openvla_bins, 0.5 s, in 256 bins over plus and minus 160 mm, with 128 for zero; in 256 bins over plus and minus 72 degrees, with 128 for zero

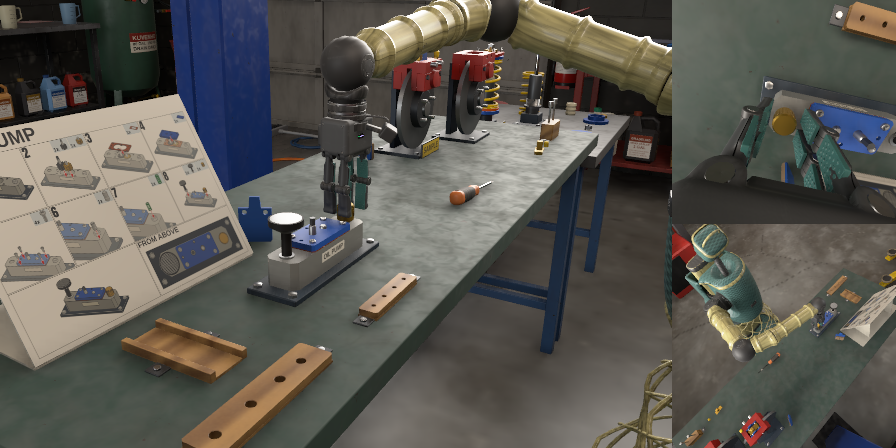R 17 -40 1120, 0 93 36, -57 29 -77, 39. Camera 453, 0 -93 -36

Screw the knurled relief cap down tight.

128 128 128 128 36 93 88
